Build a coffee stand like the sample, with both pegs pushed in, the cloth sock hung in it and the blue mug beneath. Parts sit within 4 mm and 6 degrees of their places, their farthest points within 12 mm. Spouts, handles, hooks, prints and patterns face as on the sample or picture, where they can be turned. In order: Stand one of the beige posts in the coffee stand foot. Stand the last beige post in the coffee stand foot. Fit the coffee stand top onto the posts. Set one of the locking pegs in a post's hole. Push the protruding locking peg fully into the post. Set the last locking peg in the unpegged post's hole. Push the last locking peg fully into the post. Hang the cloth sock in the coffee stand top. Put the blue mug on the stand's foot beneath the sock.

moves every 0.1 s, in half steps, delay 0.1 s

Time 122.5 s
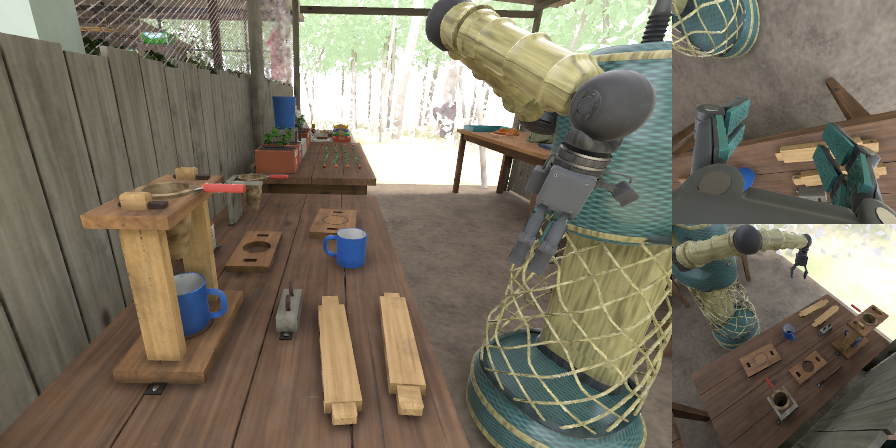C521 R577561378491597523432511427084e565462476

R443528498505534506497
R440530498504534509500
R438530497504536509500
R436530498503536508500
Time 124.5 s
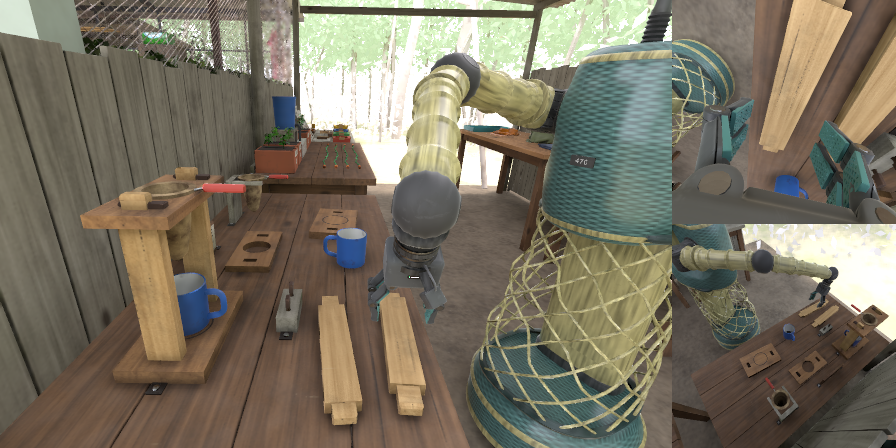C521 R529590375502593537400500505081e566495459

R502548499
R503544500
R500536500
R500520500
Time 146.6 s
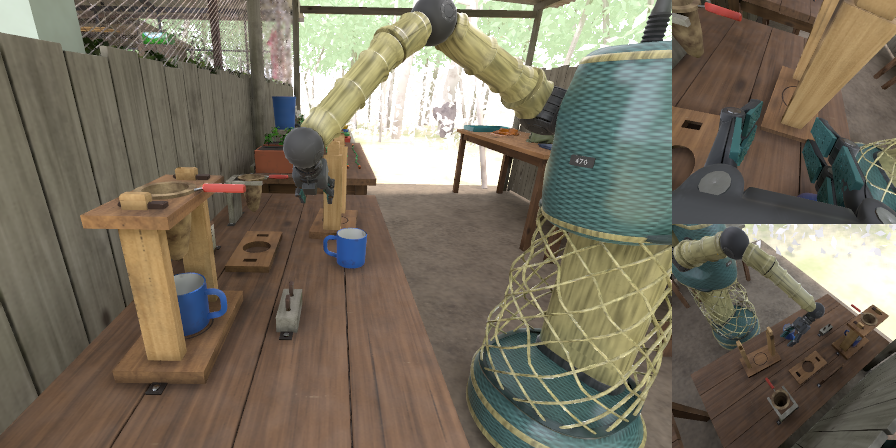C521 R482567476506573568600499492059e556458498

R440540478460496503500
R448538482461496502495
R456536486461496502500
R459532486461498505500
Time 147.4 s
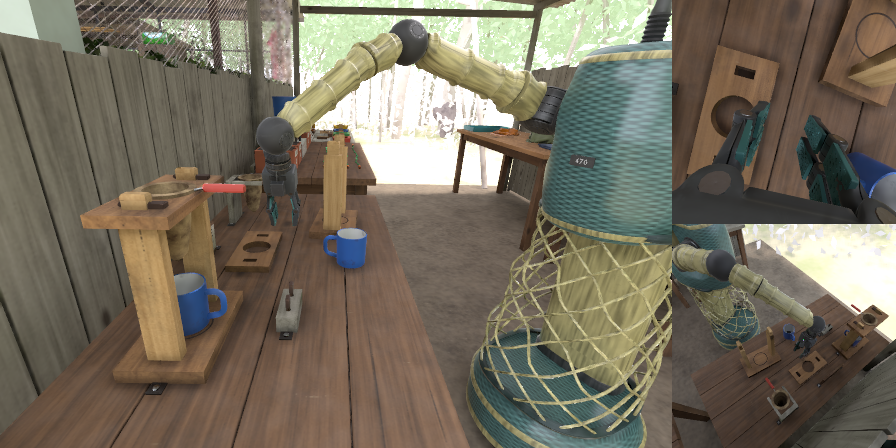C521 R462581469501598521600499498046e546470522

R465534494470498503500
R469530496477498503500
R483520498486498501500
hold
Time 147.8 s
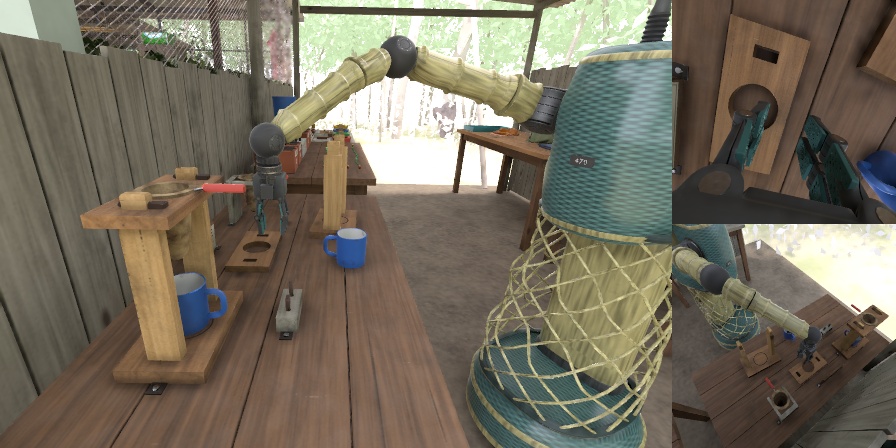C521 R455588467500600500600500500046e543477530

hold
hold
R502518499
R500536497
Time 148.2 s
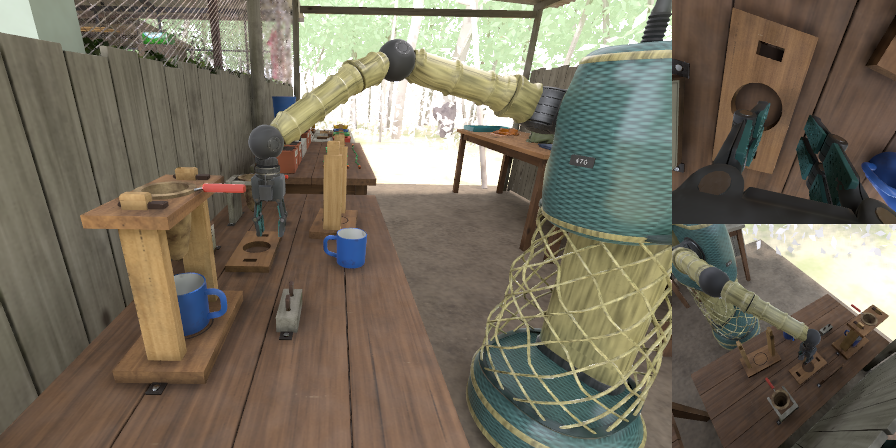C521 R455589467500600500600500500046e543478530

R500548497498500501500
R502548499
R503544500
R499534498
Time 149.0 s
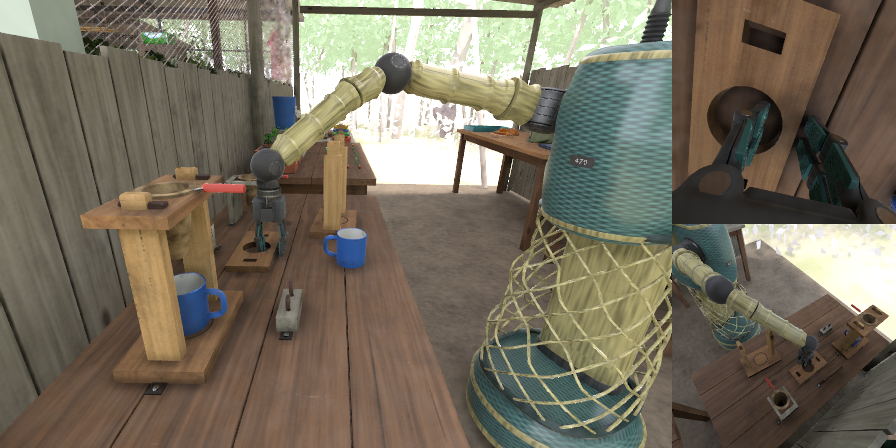C521 R455602467499600499600501500046e541486528

hold
hold
hold
R502494499
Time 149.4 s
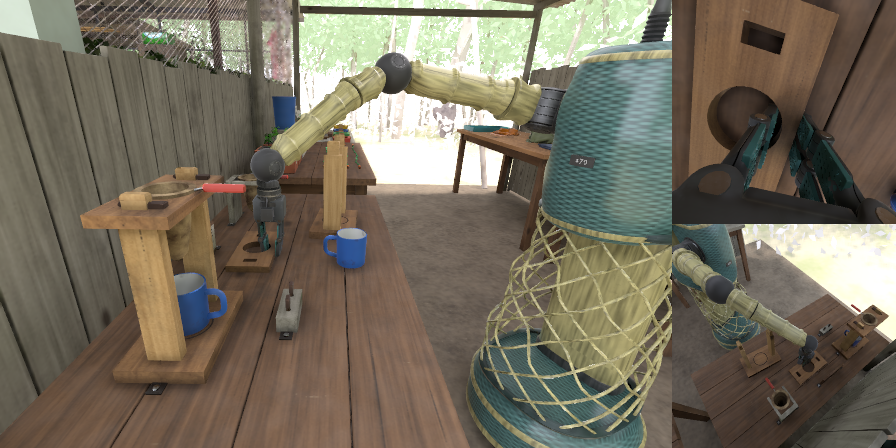C521 R455602467499600499600501500024e541486528

R500474500
R500454500
R502444499
R504450499
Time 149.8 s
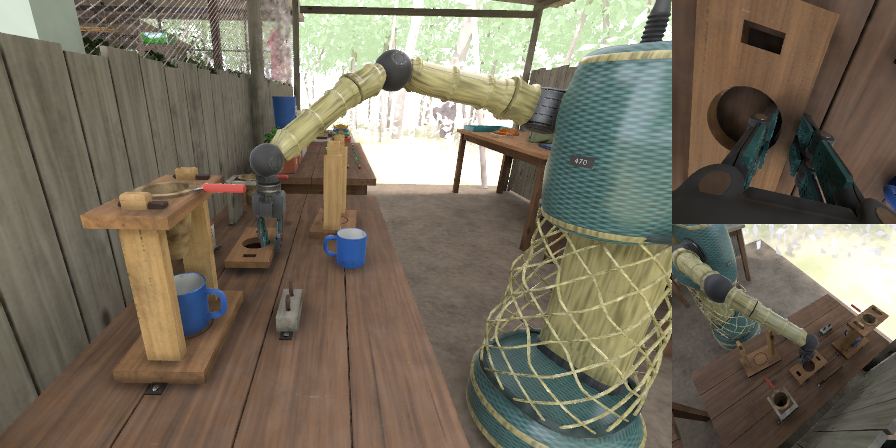C521 R455595467499600499600501500024e542482530

R502468499
hold
hold
hold
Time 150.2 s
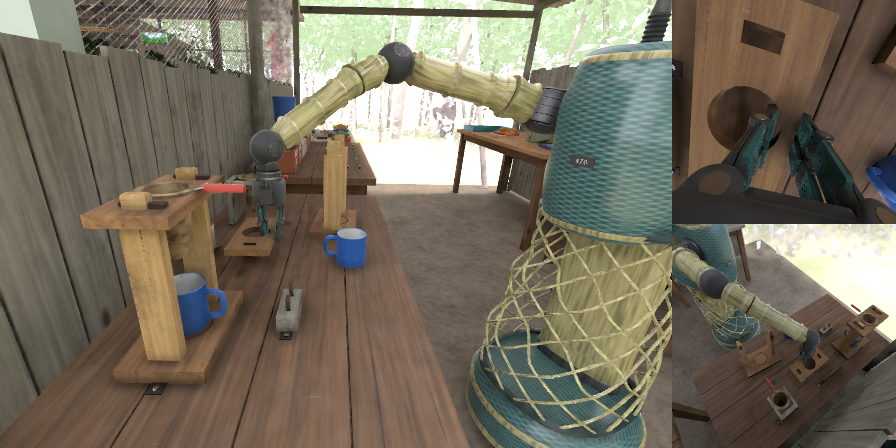C521 R455591467500600499600500500024e542479531

hold
R502496499
R500496497501500502500
hold
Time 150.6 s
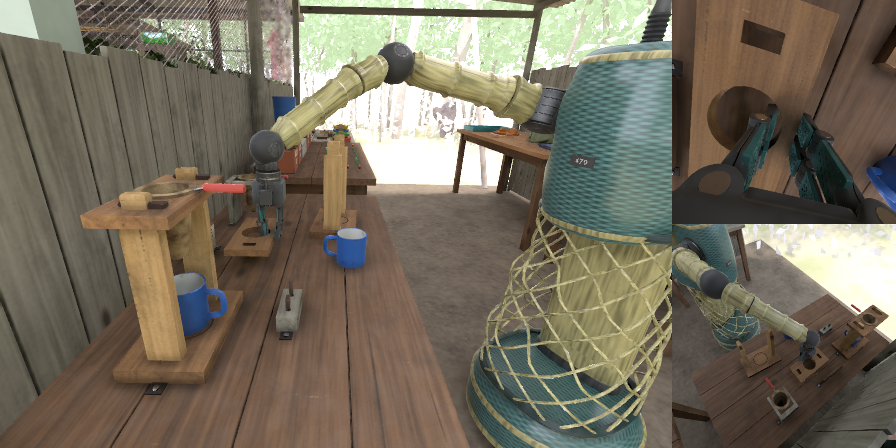C521 R455591467500600499600500500024e542479530

hold
hold
R508472514
R515446529500502500500e514448532
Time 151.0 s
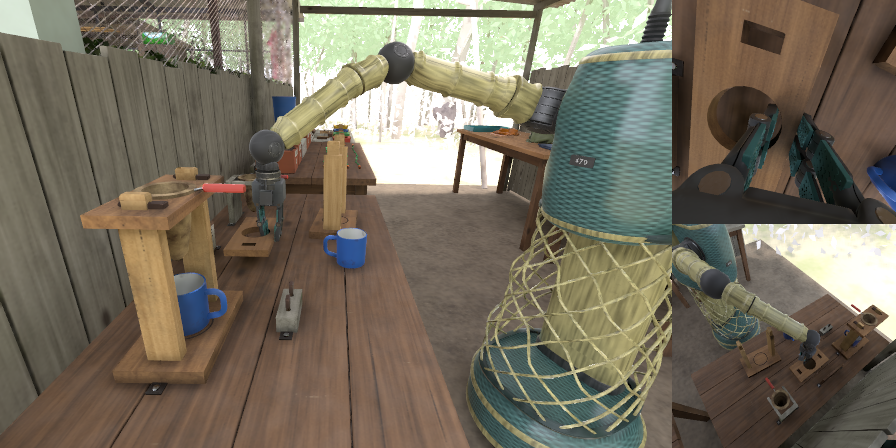C521 R455589468499600500600501500024e543477531

R524420542498504501500e519430548
R532412546500506500500e526424558
R534408547500506500500e529424558
R534410547502506499500e532428556
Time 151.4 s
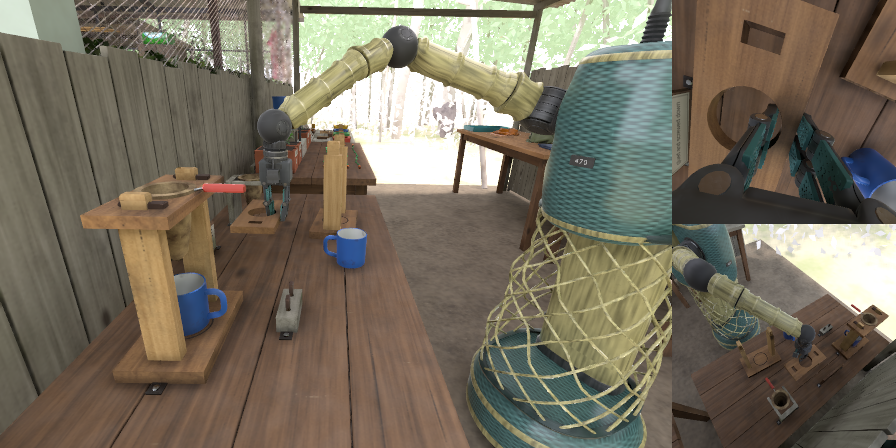C521 R461574476499600499600501496024e548461543

R534408547502506499500e535432556
R532408549500506500500e538436554
R532406549
R531406547502504499500
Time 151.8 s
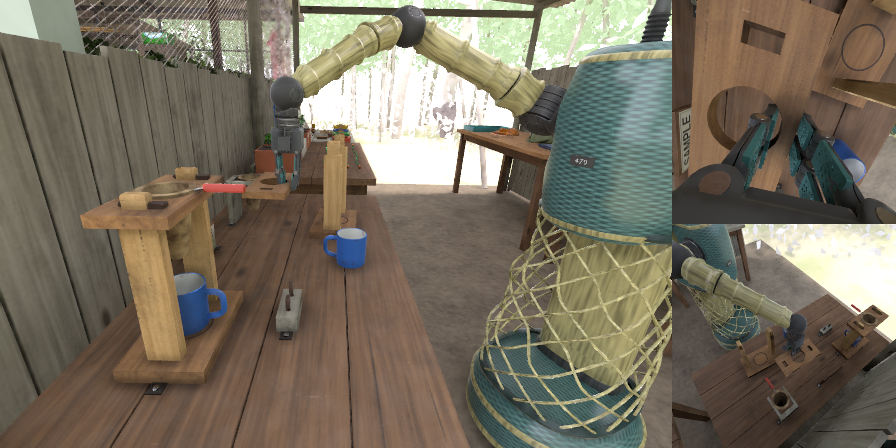C521 R468552488498600498600502492024e557447556

R532408549502504499500
R534410547502504499500
R541410547
R549416548500502500500
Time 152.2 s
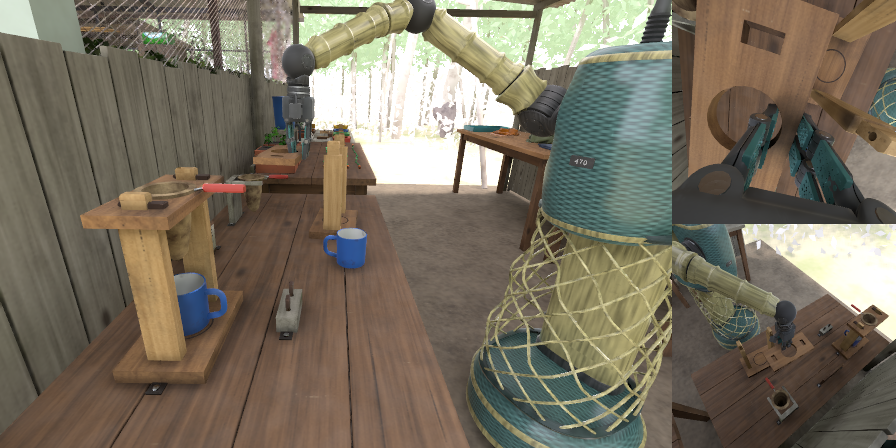C521 R476533498499600499599501489024e567436568

R562426548
R574438547
R584456547
R591472547
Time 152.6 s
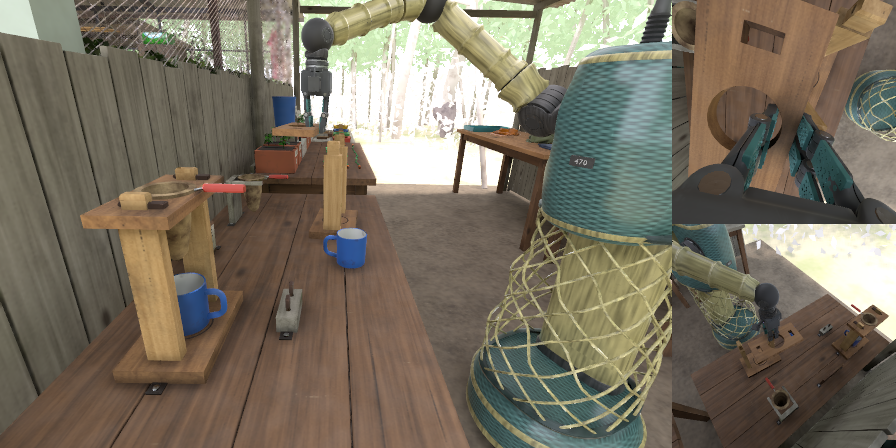C521 R491520509498600498599502489024e580427584

R595490546
R590504542
R563526530500502497500
R534540515
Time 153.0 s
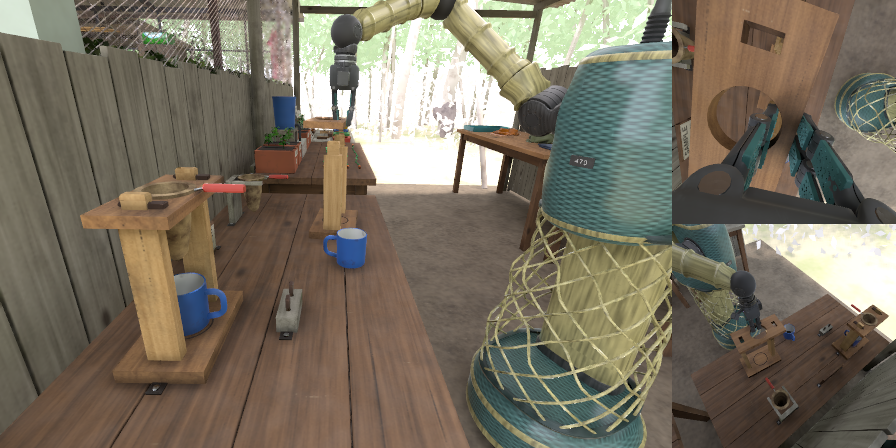C521 R509521518498600498599501488024e591424597

R512532503502500499500
hold
hold
hold
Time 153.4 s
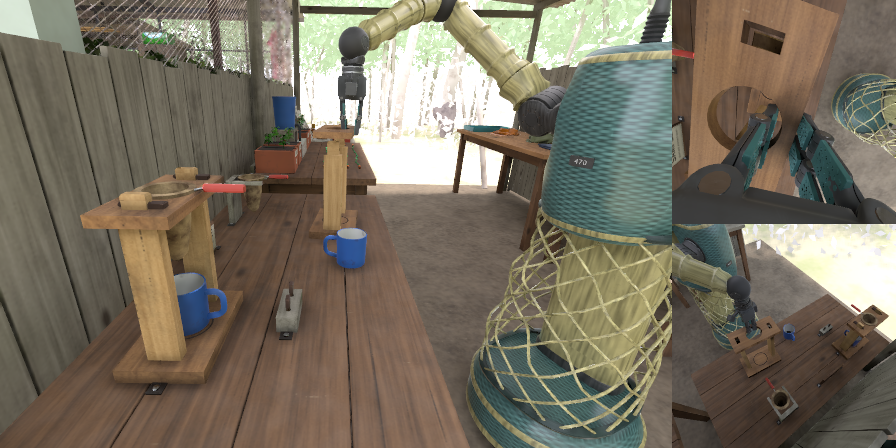C521 R510525518499600499599500488024e591425598

R500504500
R498510501
R500510500
R502508499
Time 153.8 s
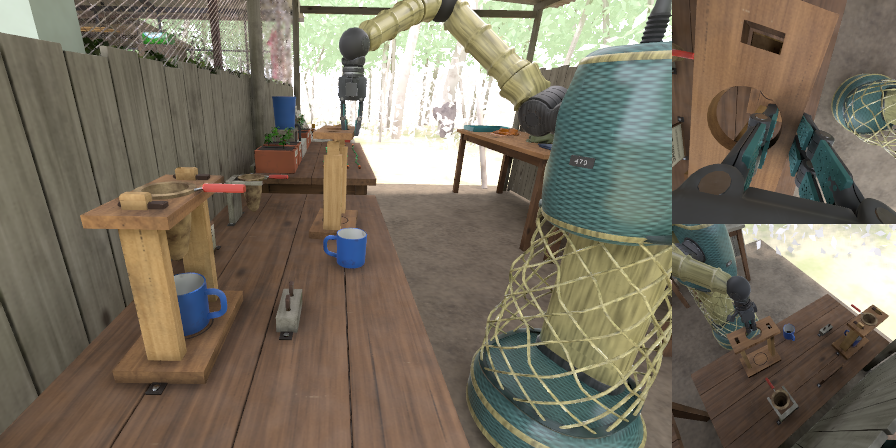C521 R510527519499600499599500488024e591425598

R503508498
R502508499
R500510500
R500508500
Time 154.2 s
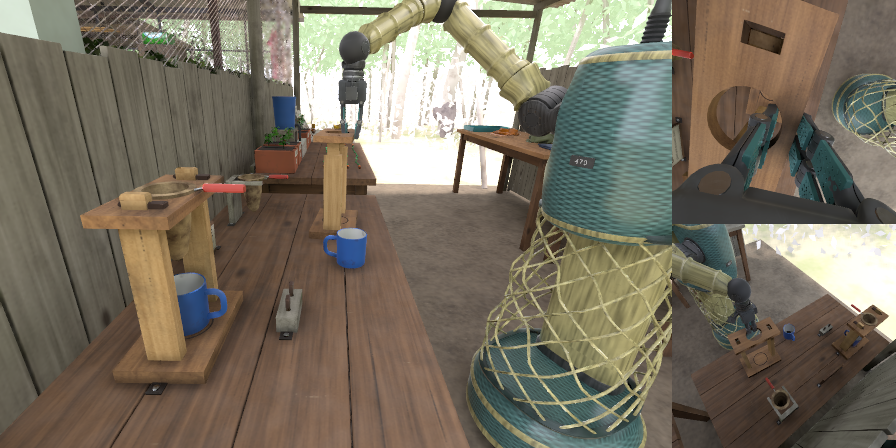C521 R510529519499600499599501488024e590426597

R502506499
hold
hold
hold
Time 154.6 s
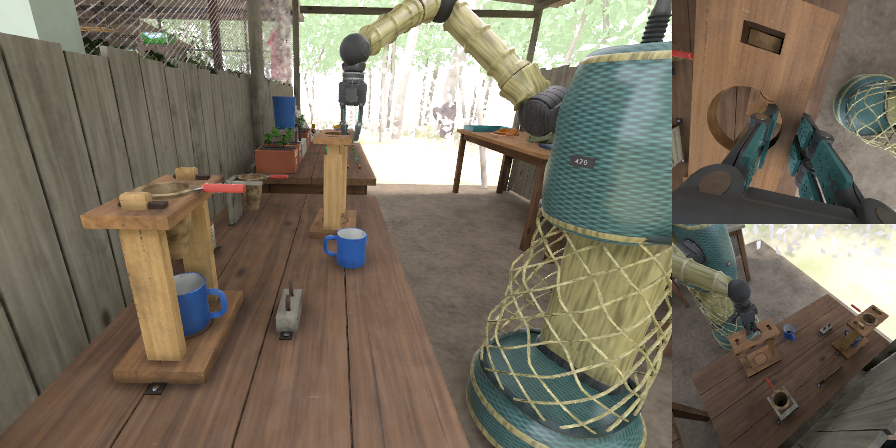C521 R510530519499600499599501488024e590426597

hold
R502498499
R502498499500500500536
R502496499
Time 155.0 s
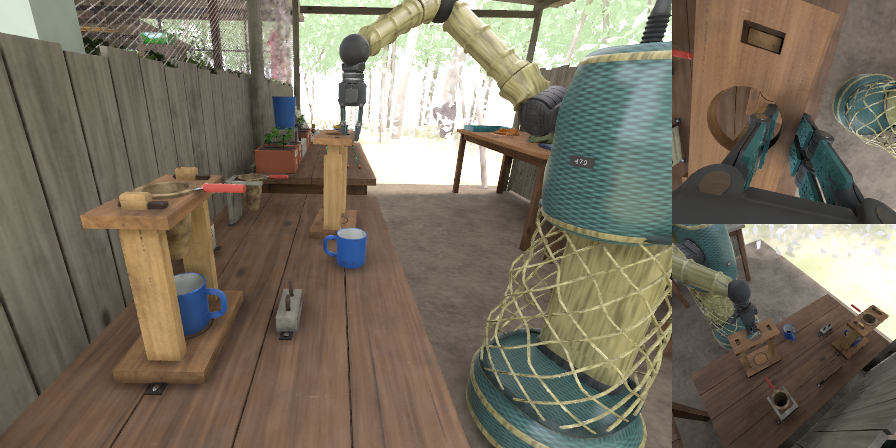C521 R510530519499600499599501488029e590426597

hold
R502498499
hold
hold
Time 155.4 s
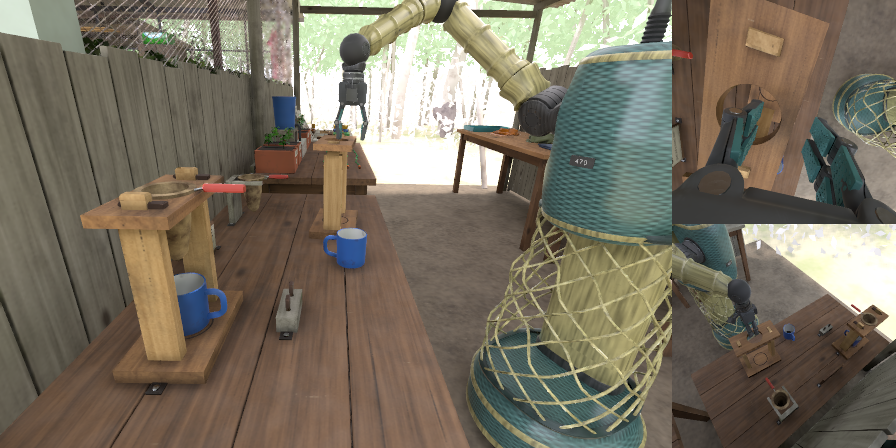C521 R510530519499600499599501488060e590426597

R502496499500500500520
R500476500500498500500
R497460500500492500521
R494470499500480500500
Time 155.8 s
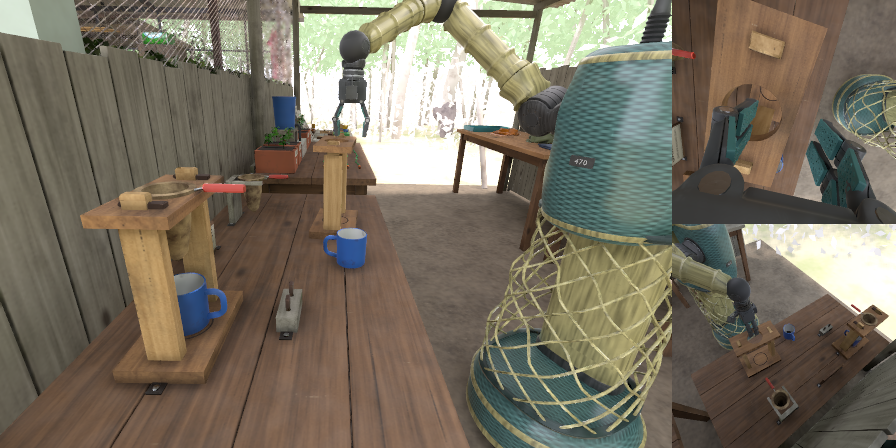C521 R510524519499600498600501493081e591425598

R492490499500468500500
R488502501502464499500
R487502502500464500500
R488502501500462500500
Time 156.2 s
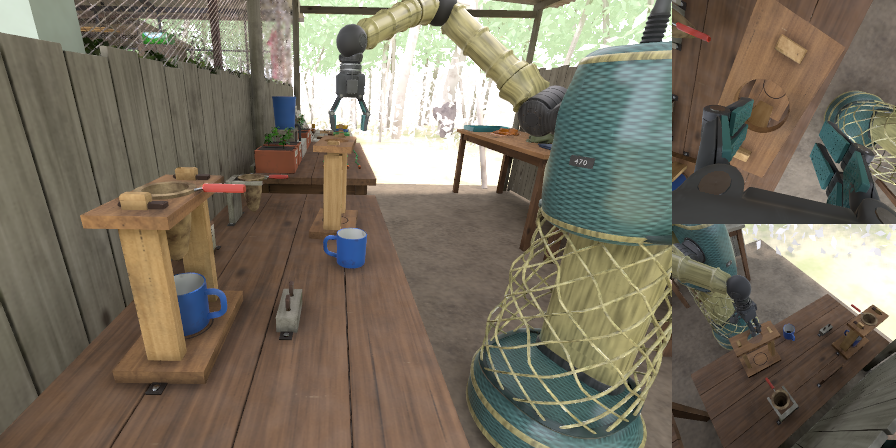C521 R507524519499600498598501520081e589429601

R490500500501462502503
R490500500501462502500
R490500500500462500504
R488500501500464500500
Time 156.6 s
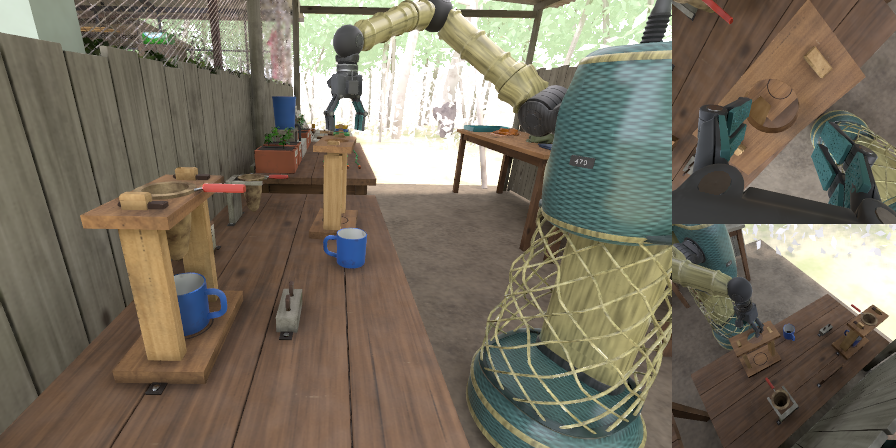C521 R505525520499600499588501547085e586434603

R488502501500464500500
R489502498502462499500
R490502500502462499500
R487500500500464500500
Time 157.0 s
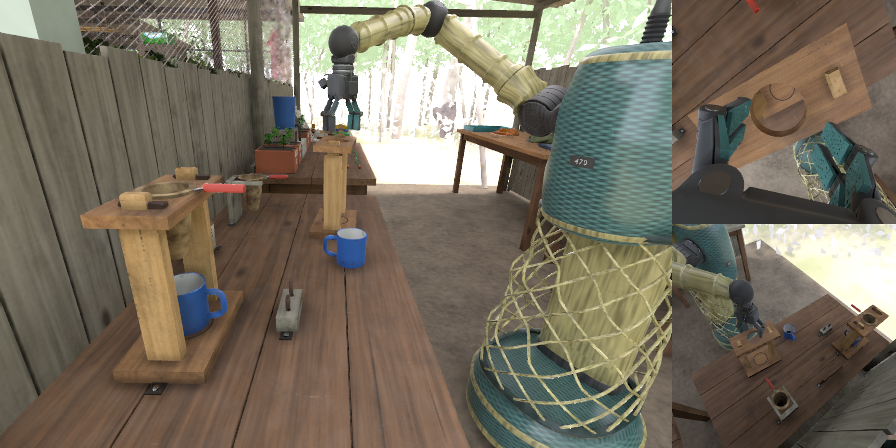C521 R502525520500600499573500568085e583437604

R488500501500464500503
R491502502500466500500
R493506500501474502500
R496520501501486502500
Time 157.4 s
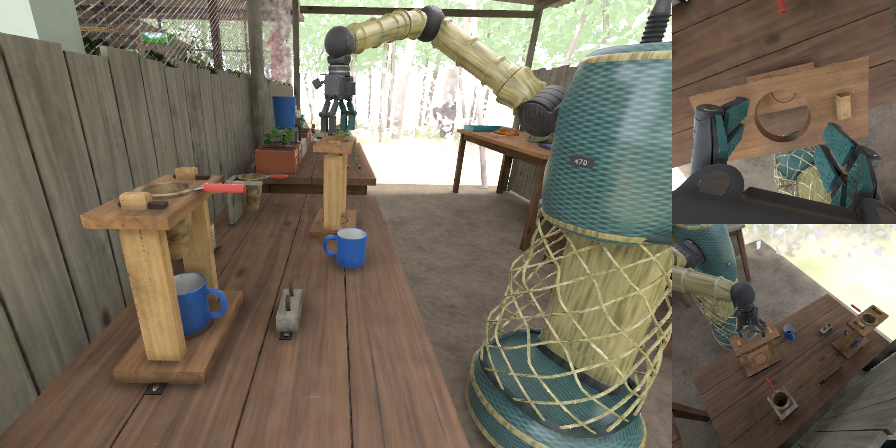C521 R500526520500600500553500585088e581441604

R499532498500494500500
R500538497
R502538499
R502536499
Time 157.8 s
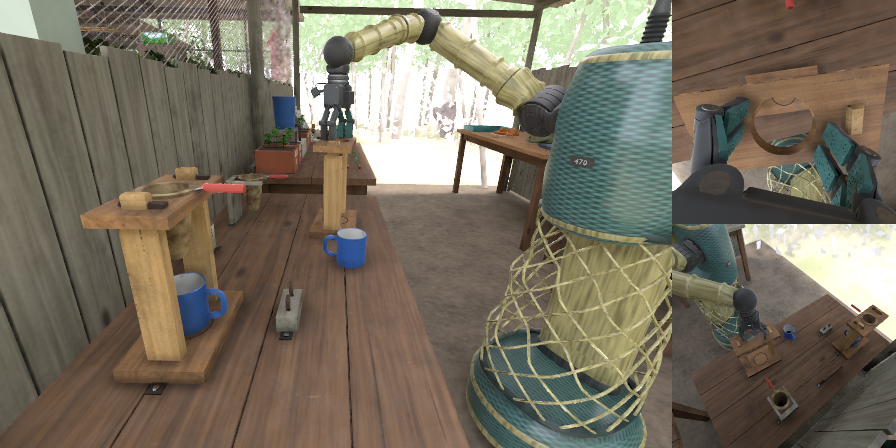C521 R500534520500600500552500585089e579443604

R502534499
R502528499
hold
hold
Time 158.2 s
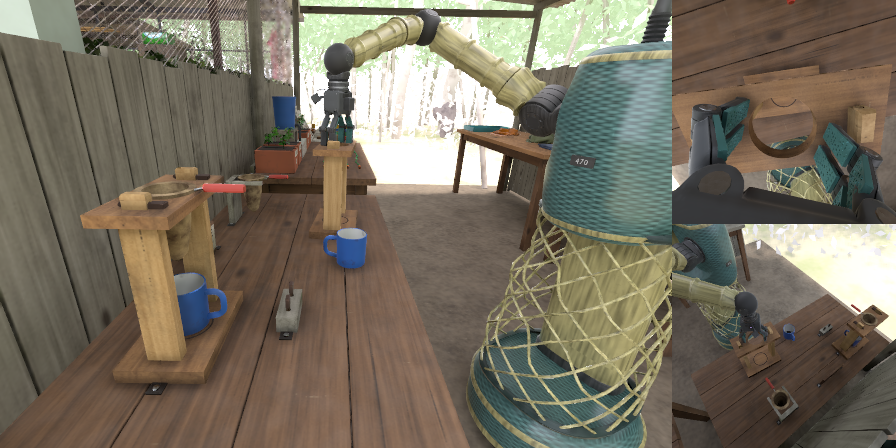C521 R500536520500600500552500585090e578444604

hold
R502496499500500500505
R502472496500500500508
R501442482
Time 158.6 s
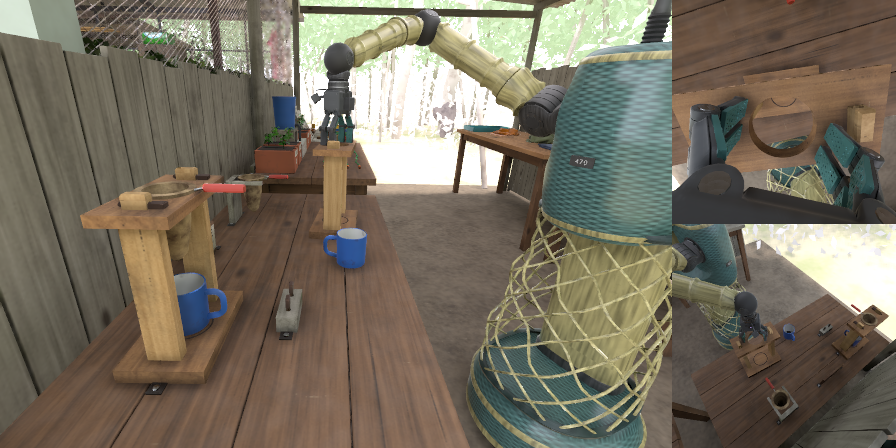C521 R500532519500600499552500585098e579443604

R501424459500498500500
R497438427
R493462405500496497500
R491486396
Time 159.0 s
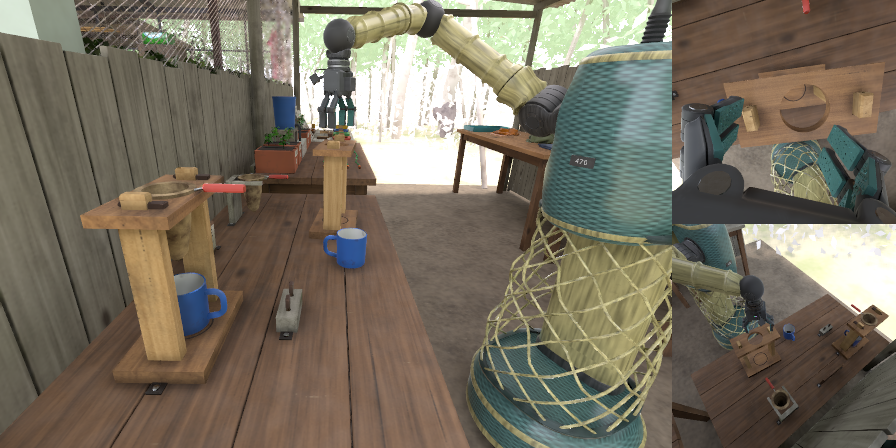C521 R499521506501600500550500586098e577436593

R492498393499496498500
R494508396499494498500
R494520396499494498500
R492536398498494497500
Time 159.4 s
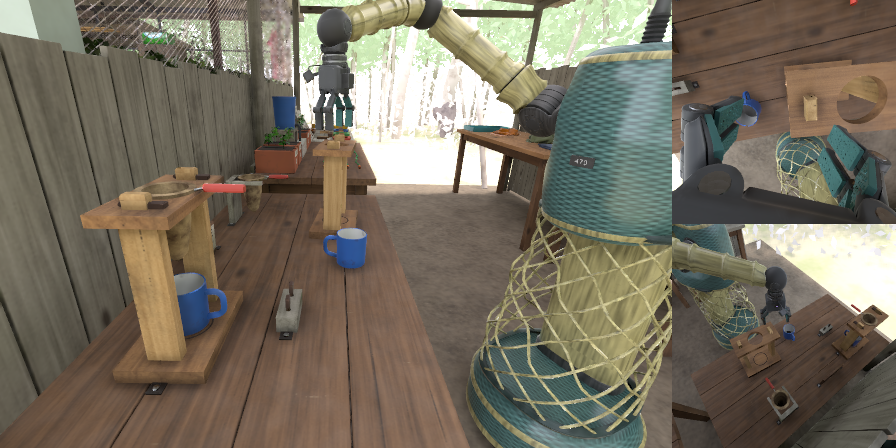C521 R497524480503600500547499588098e569435573

R492544403498492497492
R490550407498492497500
R491552409498492497484
R489558410498490497500
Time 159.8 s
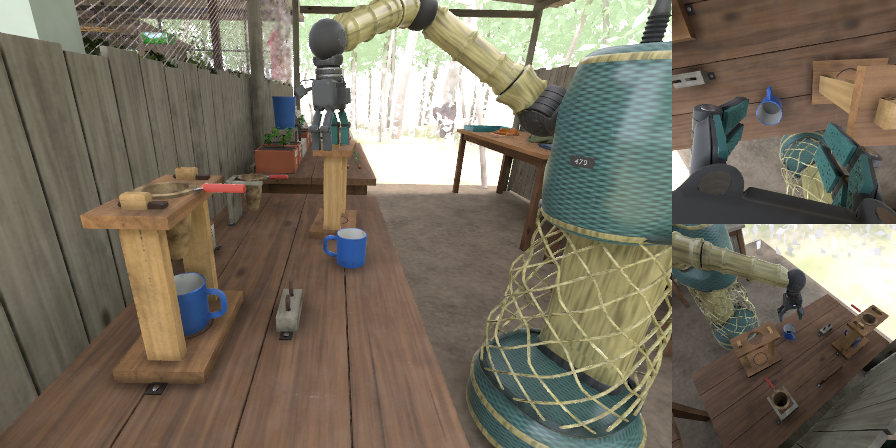C521 R495535460506600499541498591082e561440555

R487562414498490497490
R487564417496490495500
R485564418496488495486
R483564418496484495500
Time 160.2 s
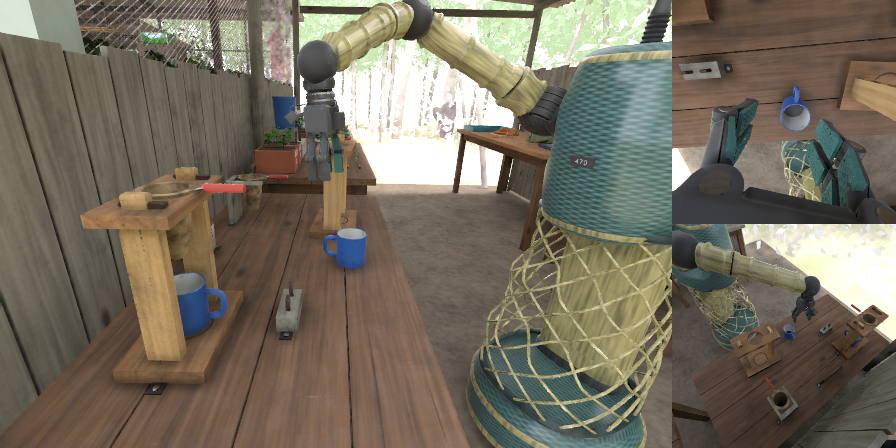C521 R493547444510599499534498594060e553451537

R483564418497482492479
R481564419496480491500
R479566420496478491488
R477566420496476491500
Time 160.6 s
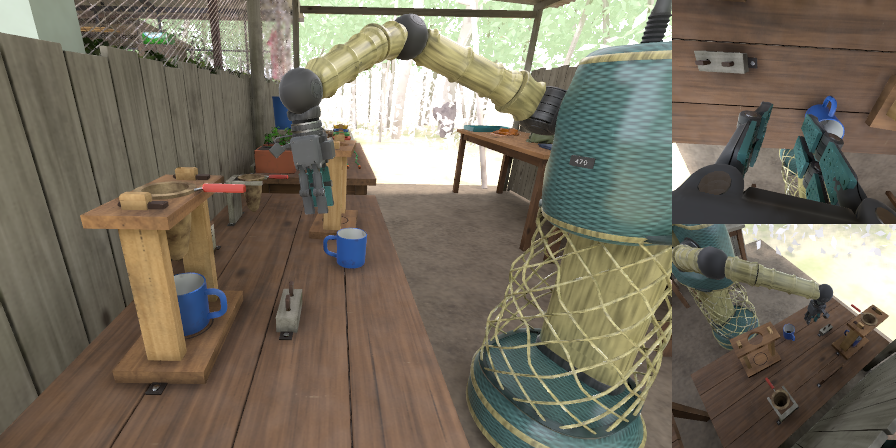C521 R489561426517598499519498598034e547468518

R475564418496474488500
R474560419497476490500
R471556422497480492500
R472544433496486495500
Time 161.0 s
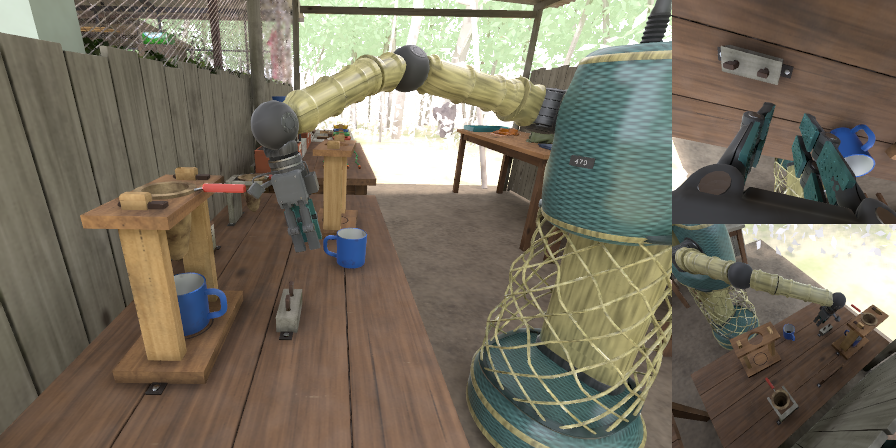C521 R483575406527596500500500600034e548491494

R476532448499492498500
R485516471
hold
R497496502498500501500
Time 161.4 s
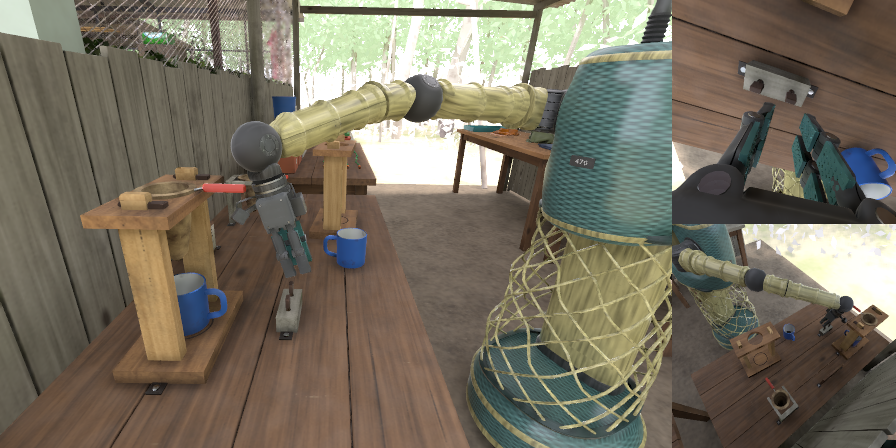C521 R480578400527596501498500600034e552503480

hold
R499504498
R498522501500502500500
R497542502
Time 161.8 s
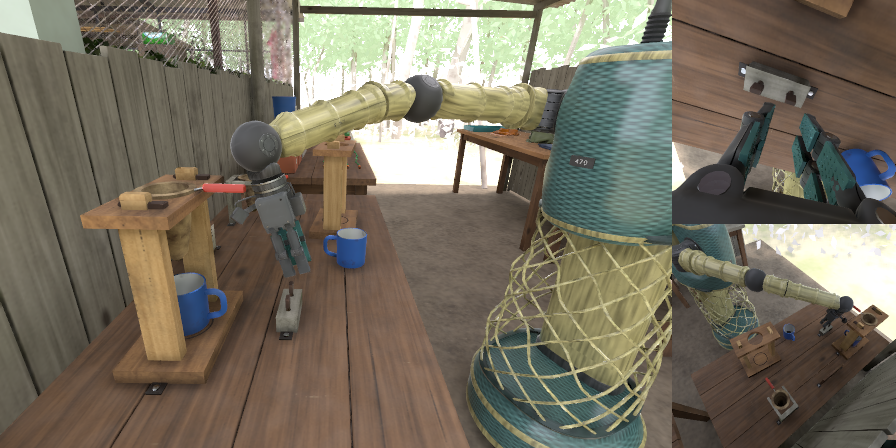C521 R480581401527596500499501600034e552504480

R498554501
R500550500
R500528500
R500508500
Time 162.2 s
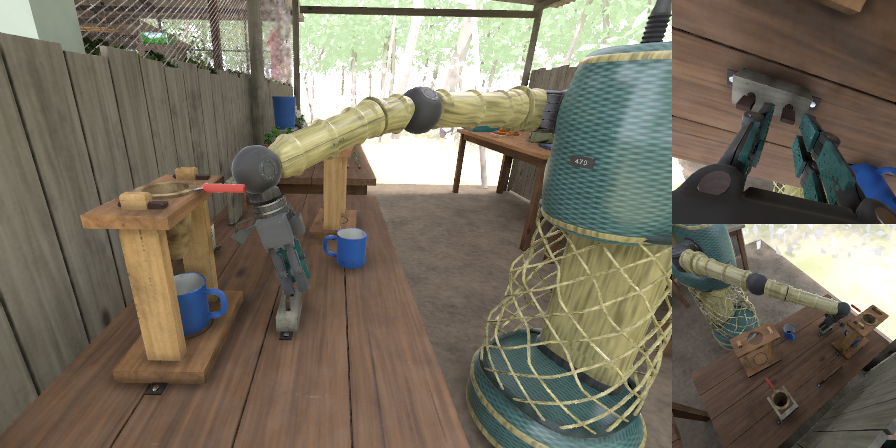C521 R480590400528596500499501600034e552511479

hold
R501500502501502502474
hold
R500498500500500500500
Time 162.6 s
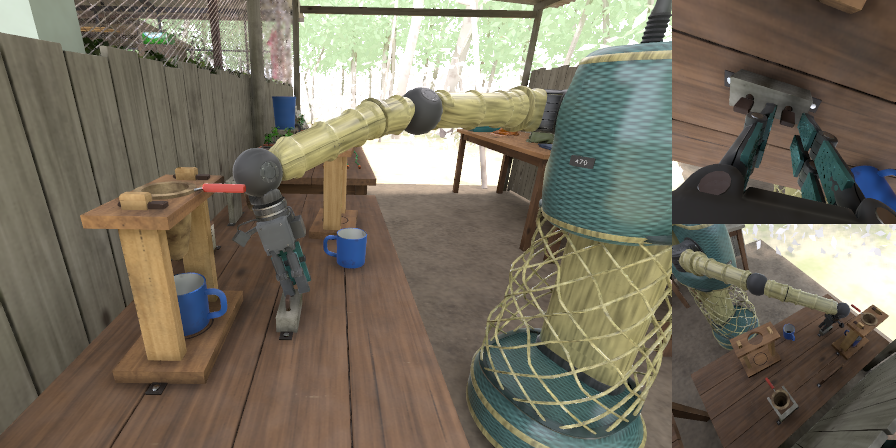C521 R480590401527596500500500600015e552510479

hold
hold
R500490500
R501476502
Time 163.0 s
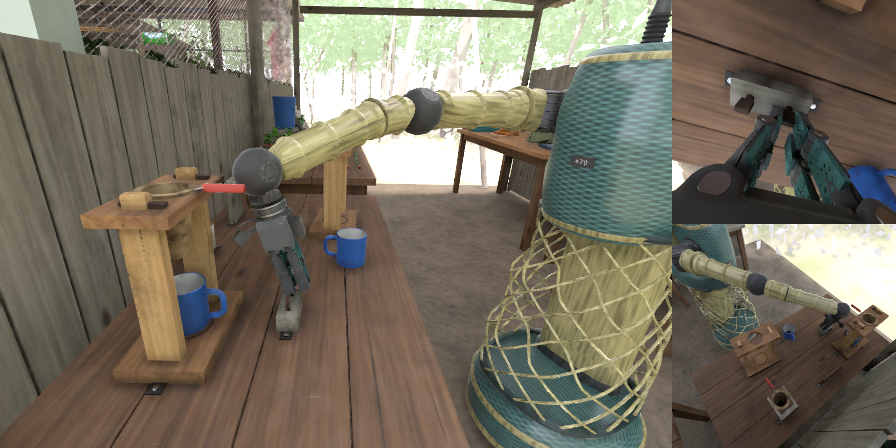C521 R480588400527596500499500600015e552511479

R501462502
R500454500
R500454500
R502462499
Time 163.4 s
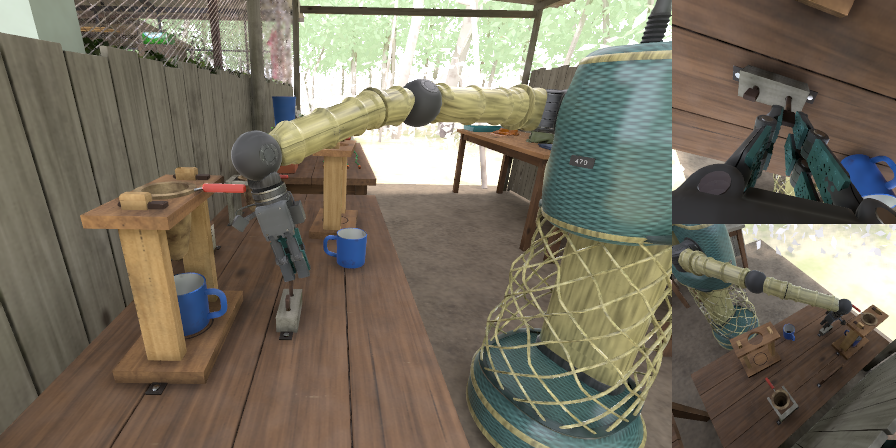C521 R480580401527596500499500600015e552504481

R502478499
R500492500
hold
hold
